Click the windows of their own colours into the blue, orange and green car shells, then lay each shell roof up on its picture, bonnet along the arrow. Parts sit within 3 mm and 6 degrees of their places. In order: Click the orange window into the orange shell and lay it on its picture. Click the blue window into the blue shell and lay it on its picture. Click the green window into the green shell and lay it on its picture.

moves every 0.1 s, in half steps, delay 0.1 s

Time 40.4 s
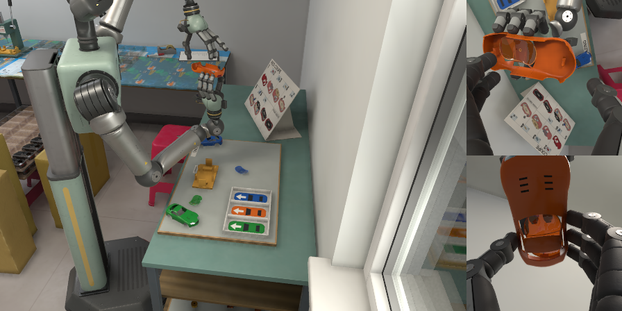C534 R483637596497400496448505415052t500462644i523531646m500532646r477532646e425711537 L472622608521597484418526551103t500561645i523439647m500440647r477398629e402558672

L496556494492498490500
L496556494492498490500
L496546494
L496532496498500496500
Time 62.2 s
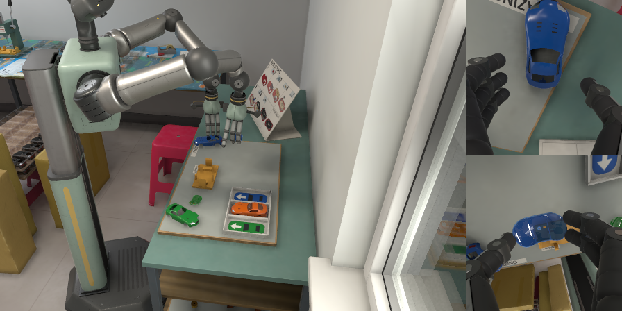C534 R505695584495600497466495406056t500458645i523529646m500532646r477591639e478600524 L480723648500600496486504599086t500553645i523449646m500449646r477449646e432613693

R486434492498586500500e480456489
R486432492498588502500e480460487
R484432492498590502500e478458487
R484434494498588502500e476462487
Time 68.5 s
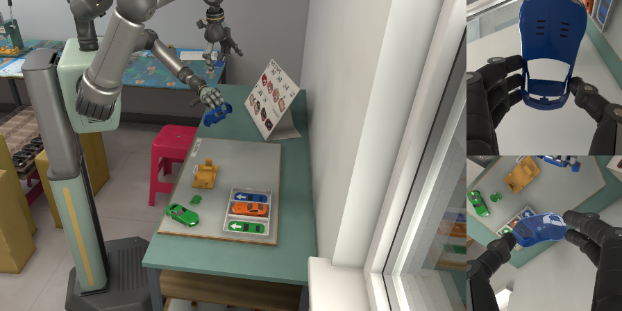C534 R490619580507599509564488576056t500458645i523529646m500532646r477591639e439555511 L491678612548501412536591521052t500538644i523469646m500468646r477468646e400644717

R487490544 L487414478423498454500e546622435
R485490548 L484418486423498452500e550632413
R483494552 L480424491423496452500e549636389
R482498556500500502500 L476428493425496456500e538640367
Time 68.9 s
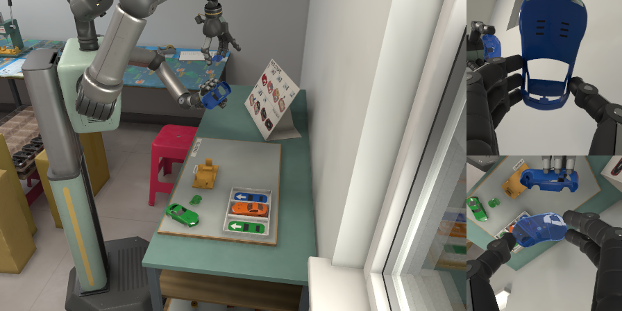C534 R488617589507599509564489576056t500458645i523529646m500532646r477591639e438554519 L489658608538441429566571475052t500538644i523469646m500468646r477468646e408668704

R485500552 L472436497425498458500e514646340
R485504546e499502542 L474446503429498460500e497638316
R487510540e495500532 L476458505439496464500e487606310
R487514536 L478466505447496470500e487572316
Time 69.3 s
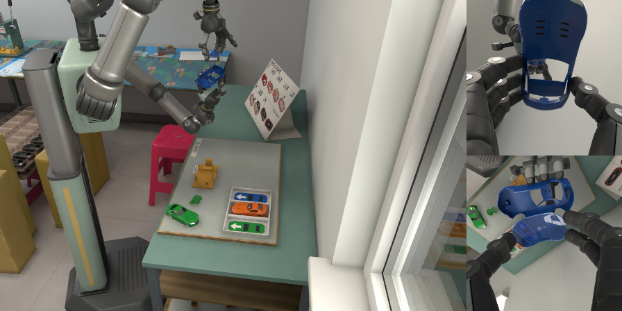C534 R485617601506599508564490576056t500458645i523529646m500532646r477591639e438554529 L483643610512405472582526449052t500538644i523469646m500468646r477468646e412697673

R489512526 L486478504465498481500e490538364
R493508518 L492488502480498491500e492518420
R496506512 L496494504490498496500
R496504510
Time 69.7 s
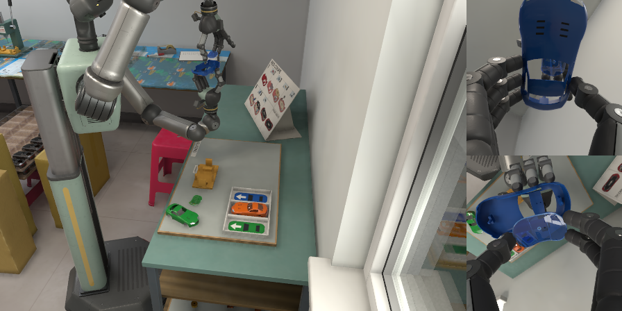C534 R483620607506599509565489576056t500458645i523529646m500532646r477591639e438555534 L480638611497400500585498447052t500538644i523469646m500468646r477468646e410707645

R496502506
hold
hold
hold
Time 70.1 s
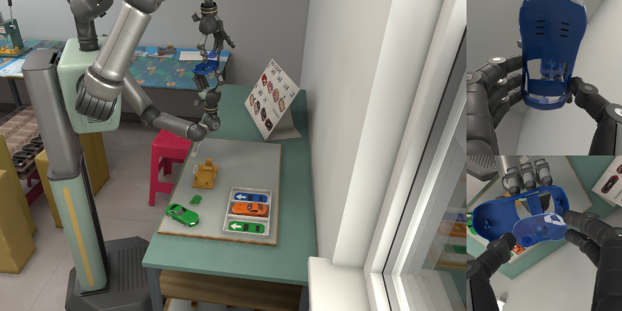C534 R483621609506599509564489576056t500458645i523529646m500532646r477591639e439555534 L480638612497400501585496448052t500538644i523469646m500468646r477468646e409707643

hold
R494506500498500498500
R490514500496500496500
R486524502496500496500
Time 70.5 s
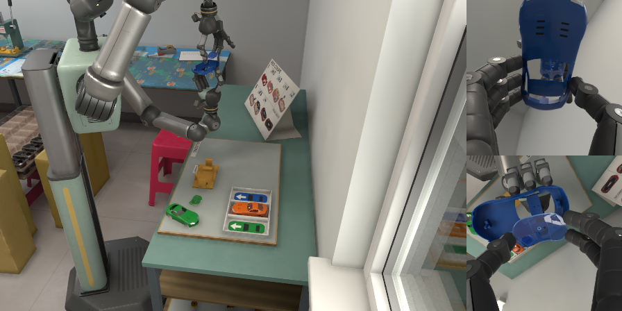C534 R483622608507599508564489576056t500458645i523529646m500532646r477591639e439555534 L480638611497400501585496448052t500538644i523469646m500468646r477468646e409707643

R486530502496500496500
R488532500
R492528500
R496520500500500498500
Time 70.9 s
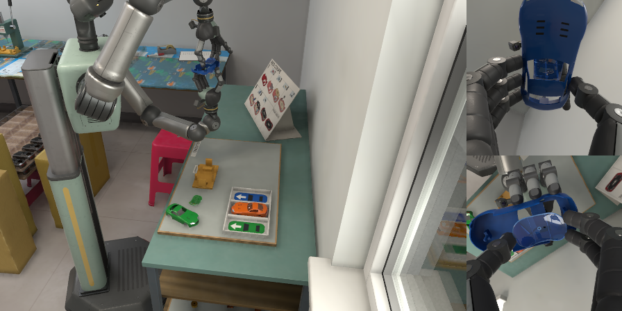C534 R481628609509599505564490576056t500458645i523529646m500532646r477591639e441556534 L479638612497400501585496448052t500538644i523469646m500468646r477468646e410707643

R496510500
R496504498
hold
hold
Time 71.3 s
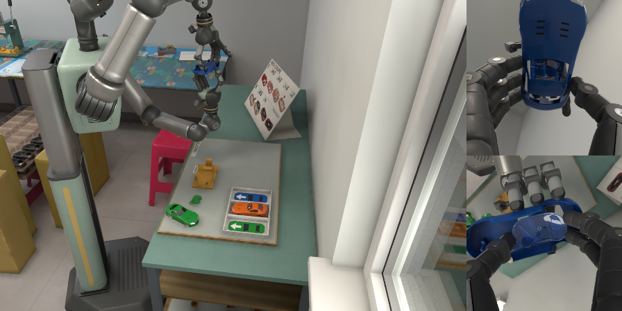C534 R480631609510599505564489576056t500458645i523529646m500532646r477591639e443557533 L480638612497400501585496448052t500538644i523469646m500468646r477468646e410707643

R498498500
Rt500503500i500499500m500497500r500503498
Rt500501500m500499500r500501499
Rt500499500i500501500m500501500r500500501
hold
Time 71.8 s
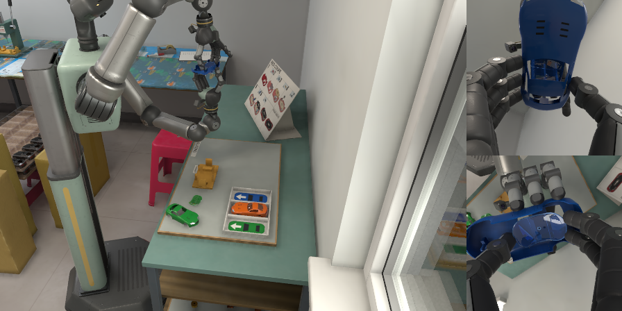C534 R480631609510599505564489576057t500457645i523530646m500532646r477592638e443557533 L480638612497400501585497448052t500538644i523469646m500468646r477468646e409707643

Rt500499500i500501500m500501500
Rt500499500i500502500m500502500
Rt500498500i500503500m500503500
Rm500504500
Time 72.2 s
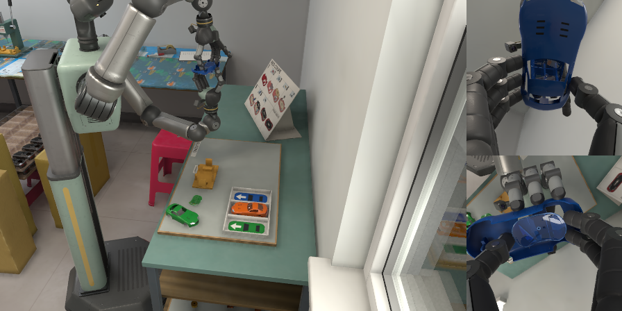C534 R480631609510599505564489576059t500455645i523530646m500532646r477590640e443557533 L480638612497400501585497448052t500538644i523469646m500468646r477468646e409707643

Ri500503500
Rt500501500i500503500m500504500r500502499
Ri500503500
Rt500502500i500503500m500504500
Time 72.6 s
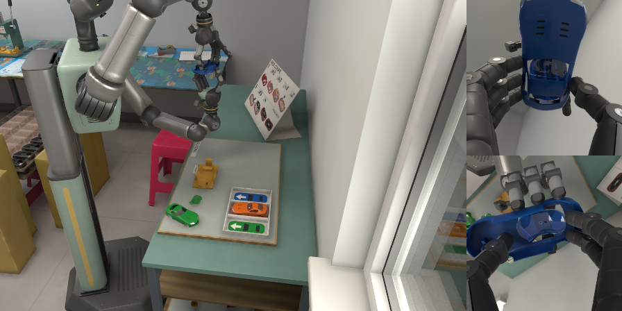C534 R480631609510599505564489576061t500455645i523532646m500533646r477590639e443557533 L480638612497400501585497448052t500538644i523469646m500468646r477468646e409707643

Rt500503500
Rt500502500i500504501m500505501
R496492498t500498500i500511501m500512501r500504497
R496482496t500493500i500520500m500519500r500507494
R492470494t500490500i500525499m500524499r500508494
R490462490500498500500t500488500i500525497m500523498r500507494
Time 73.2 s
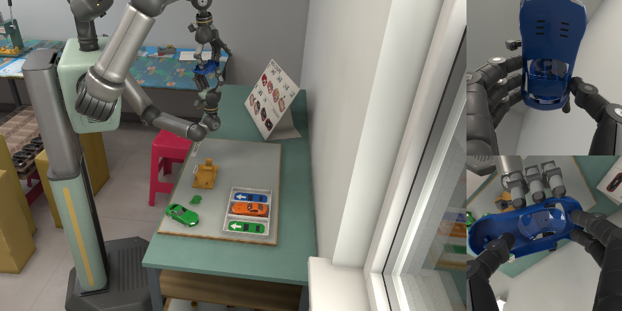C534 R480629608510599506564489576069t500455645i523541647m500541647r477594636e442557533 L480638612497400501585497448052t500538644i523469646m500468646r477468646e409707643

R487470482502494498500t500488500i500512499m500510500r500505495e483488480
R485484476506492496500t500489499i500504500m500503500r500503497e493492456
R481492465510488496500t500493500i500499501m500499501
R481494461512484494500i500498501r500502499
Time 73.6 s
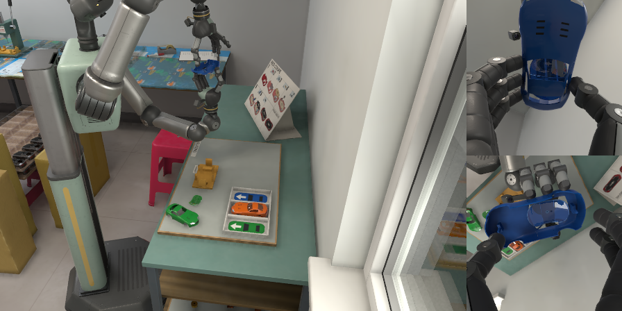C534 R478623605512599508561487578101t500442645i523562646m500561646r477601630e438554527 L479638612497400501585496448052t500538644i523469646m500468646r477468646e410707643

R481494461510484494500t500498500
R481494467508488496500
R487496482506492498500
R492498492
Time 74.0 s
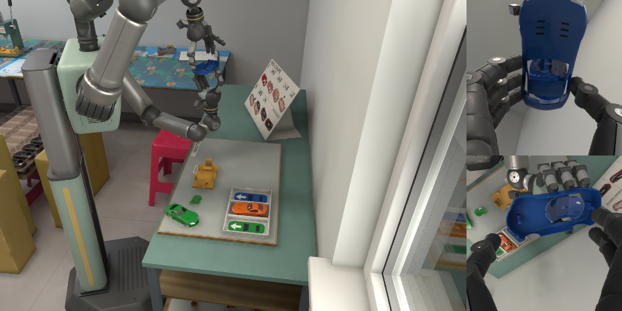C534 R474622597514598517551478583104t500439645i523560646m500560647r477603629e440555511 L480638611497400501585497448052t500538644i523469646m500468646r477468646e410707643

R496500498500498500500
R496498502
hold
hold
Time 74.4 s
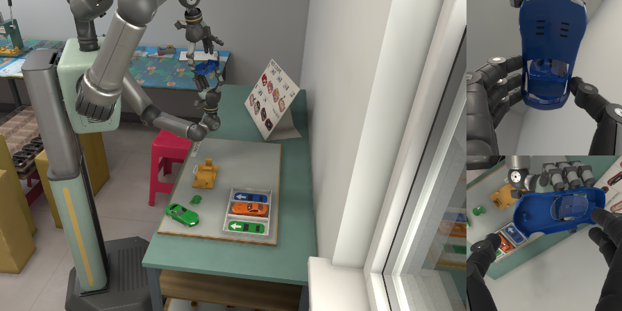C534 R474622596514597519550477584104t500439645i523560646m500560647r477603629e440556509 L480638611497400501585497448052t500538644i523469646m500468646r477468646e410707643

hold
hold
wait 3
L496504504500512498500
L498510510498528496500e479512467
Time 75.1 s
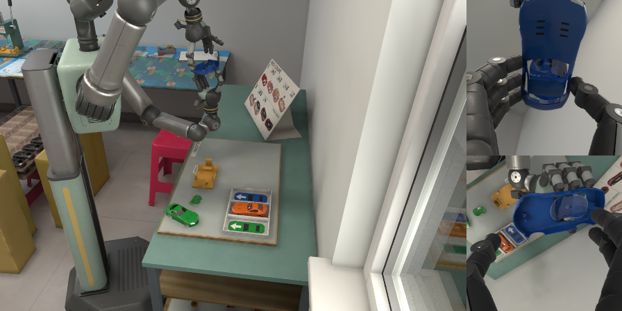C534 R474622596514597519550477584104t500439645i523560646m500560647r477603629e440556509 L480638611496400501585496447052t500538644i523469646m500468646r477468646e410707643

L502512516496554498500e469518455
L503510520492580500500e467516457
L509506522490590502500
L519502521490592504500
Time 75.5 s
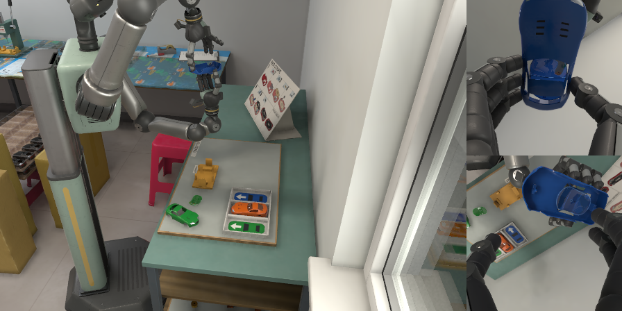C534 R474622596514597519550477584104t500439645i523560646m500560647r477603629e440556509 L481641615497400507551493414052t500538644i523469646m500468646r477468646e404710635

R498500502 L528502517490594506500
L532502511490588510500
L530502507490562512500
L528504509490538514500
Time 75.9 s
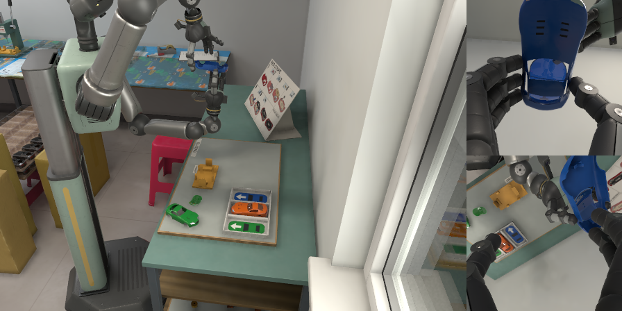C534 R474622596514597519550477584104t500439645i523560646m500560647r477603629e440556509 L488642618510401513488486402052t500538644i523469646m500468646r477468646e398712631

R496498500 L530506513490518516500
L532508517489506518500
L529510519489500520500e502500498
L530510517491500520500e502500500
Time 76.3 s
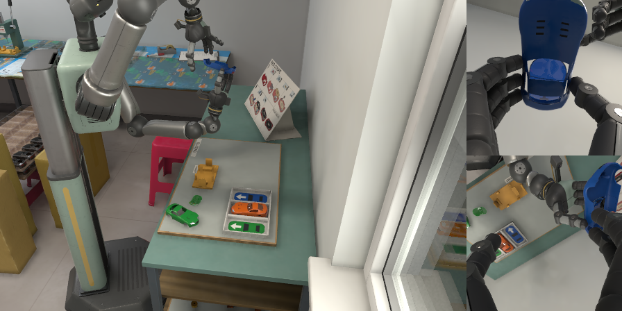C534 R474622596514597519550477584104t500439645i523560646m500560647r477603629e440556509 L495643622524405519478476406052t500538644i523469646m500468646r477468646e396713629

L530512517491500520500e502500498
L527514519489500520500e500498494
L527514519489500520500e500498492
L526516517489498520500e502498496
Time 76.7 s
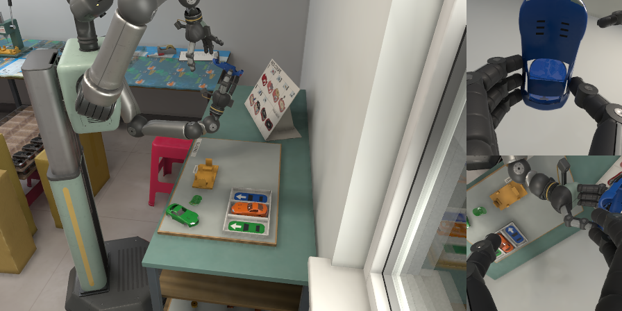C534 R474622596514597519550477584104t500439645i523560646m500560647r477603629e440556509 L502647626538411526482466408052t500538644i523469646m500468646r477468646e396713628

L526518515489498520500e504500498
L524518513489500518500e506500500
L514510508t500466490i500519495r500521495
hold
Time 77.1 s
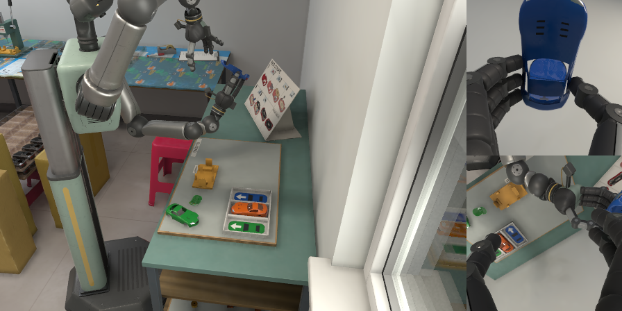C534 R474622596514597519550477584104t500439645i523560646m500560647r477603629e440556509 L509651629549419532488457410052t500538644i523469646m500468646r477468646e397713628

L490492498502500496500
L478484491506498490500
L454474485515492476500
L433464480521480465500
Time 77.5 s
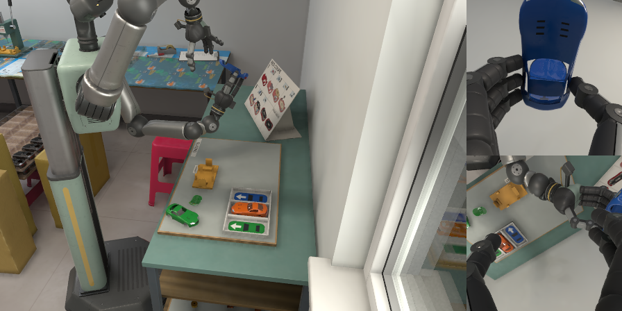C534 R474622596514597519550477584104t500439645i523560646m500560647r477603629e440556509 L505649628544415530487461409052t500538645i523469646m500468646r477468646e397713629

L426468488523454469500
L430478494521432477500e528488497
L434482488520422483500e536486503
L441484478522420485500e532486507
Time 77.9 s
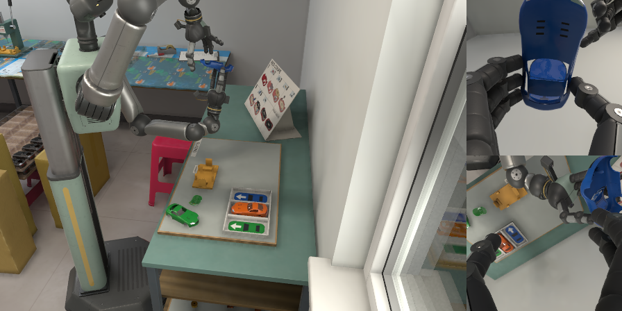C534 R474622596514597519550477584104t500439645i523560646m500560647r477603629e440556509 L490643625515404525517478404052t500538645i523469646m500468646r477468646e400712629

L451482467524420489500
L463478459524422493500
L475480457524428495500e523490543
L487486462522438499500e517492546
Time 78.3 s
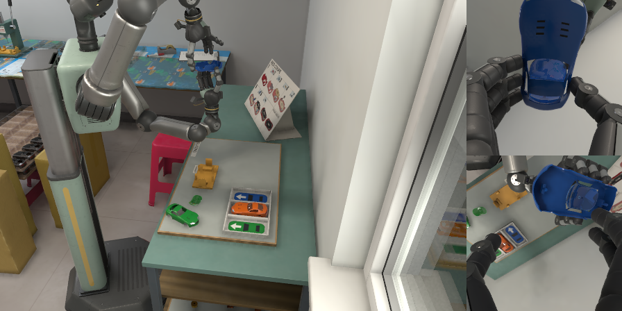C534 R474622596514597519550477584104t500439645i523560646m500560647r477603629e440556509 L480639617497401510568491427052t500538645i523469646m500468646r477468646e406709634

L493492474514458500500e511494534
L496494488508478500500e505496518
L498496494e502498506
hold
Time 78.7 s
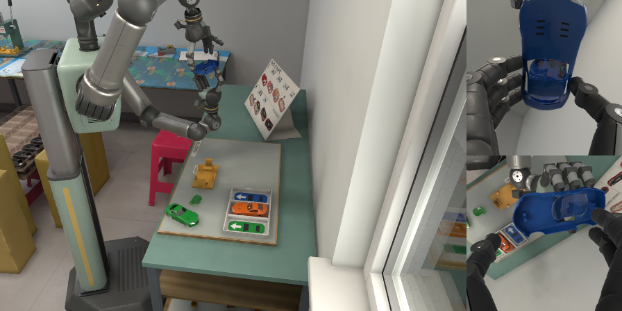C534 R474622596514597519550477584104t500439645i523560646m500560647r477603629e440556509 L480638612495400500585496448052t500538645i523469646m500468646r477468646e408708642

hold
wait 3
L496498502
hold
hold
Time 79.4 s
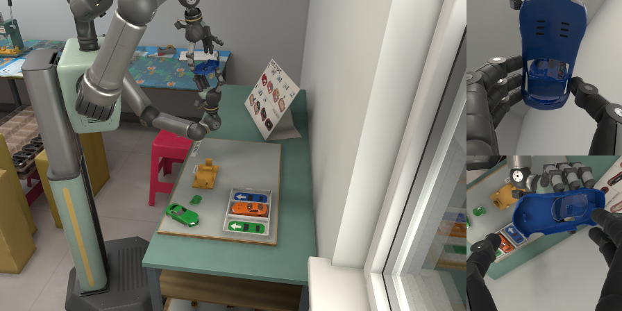C534 R474622596514597519550477584104t500439645i523560646m500560647r477603629e440556509 L480638611496400500585496447052t500538645i523469646m500468646r477468646e408708643

hold
R496504500502500498500
R498510500
R498526500506502498500
R498544500510502496500e525524471
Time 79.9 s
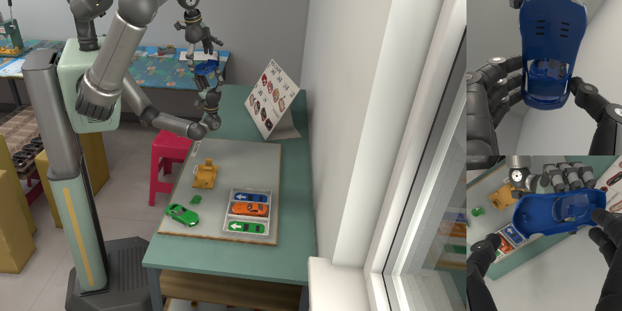C534 R474623596514597520549476583104t500439645i523560646m500560647r477603629e440556508 L479638612496400500585496447052t500538645i523469646m500468646r477468646e408708643

R498556498512502496500e529528467
R498556498512502496500e531530469
R496548500510500496500e527526477
R496538500506500498500
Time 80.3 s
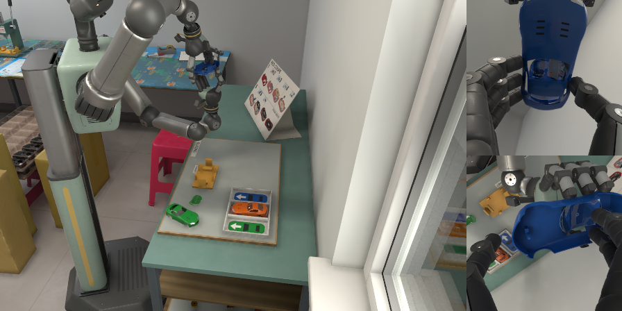C534 R474635596517595527550468580104t500439645i523560646m500560647r477603629e446562502 L480638611496400500585497447052t500538645i523469646m500468646r477468646e408708643

R496524502504502498500
R494512502502504498500
R494504502500506500500
R492502502498508500500
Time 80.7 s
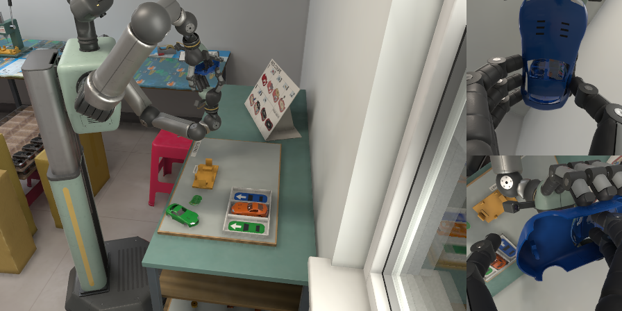C534 R473641597519593531551464578104t500439645i523560646m500560647r477603629e449565500 L480638611496400499585497447052t500538645i523469646m500468646r477468646e408708643

R494506502498506500500
R496510502
R498516500
R498522500m500497501
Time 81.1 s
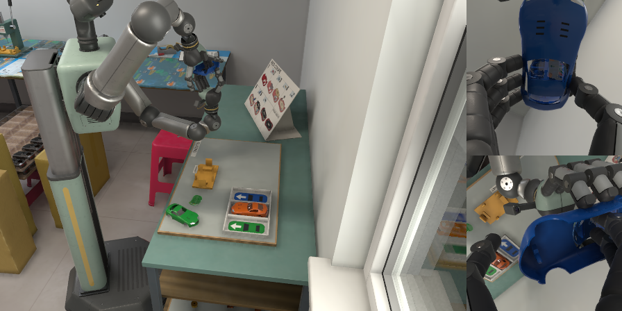C534 R473642597520593530554464576105t500439645i523561646m500562646r477603629e449565500 L480638612496400500585497447052t500538645i523469646m500468646r477468646e408708643

R498526500i500498501
R496526500
R496524500i500496502m500495501 Lt500465488r500519495
R498522500i500495502m500493501
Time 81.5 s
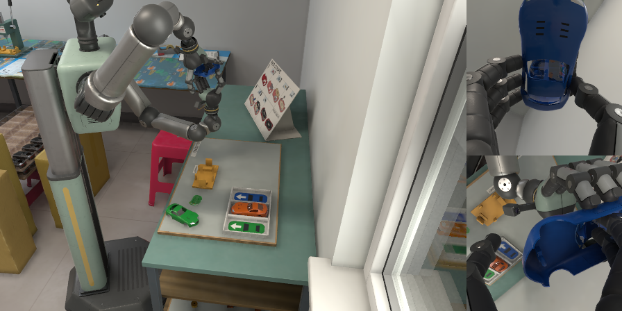C534 R473644597521592532553461575107t500439645i523563645m500564646r477603629e451566499 L480640612496400499585497447052t500538645i523469646m500468646r477468646e408708642

Ri500494502
Ri500493502m500491502 L494482498
Ri500492503m500491502
Rm500490502
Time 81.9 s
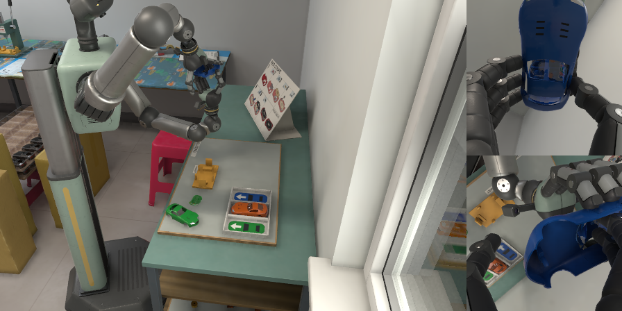C534 R473644597522592534553460575107t500438645i523563646m500563646r477603629e451567498 L480640612496400500585497447052t500538644i523469646m500468646r477468646e407708642

Ri500491503m500490502
R498514500m500489503
R498508500i500491503
R498494500490498504500i500491503m500489503e493486522
R500480500490494504500i500491502m500489502
R500470500492494504500
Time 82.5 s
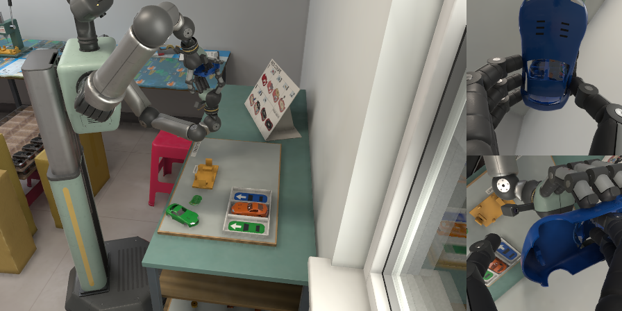C534 R473643597521592533552461576105t500438645i523560647m500560647r477603629e450566498 L480639611496400500585497447052t500538644i523469646m500468646r477468646e408708642

R500464498494496504500
R500470500496496502500i500501499m500500499
R498484500i500506499m500506499
Rm500508499
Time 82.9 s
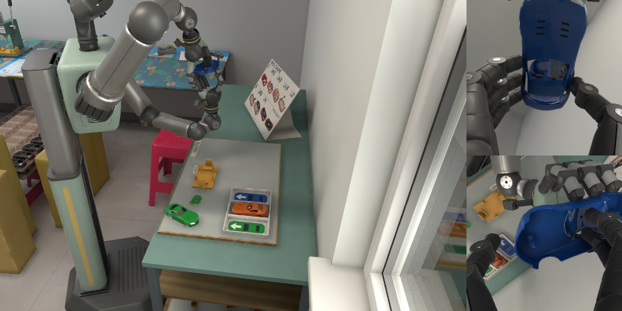C534 R474636596518593531550464579096t500438645i523553648m500552648r477603629e448564499 L479638612496400500585496447052t500538644i523469646m500468646r477468646e408708643

Ri500504499m500506499
Ri500502499
hold
hold
B500500494
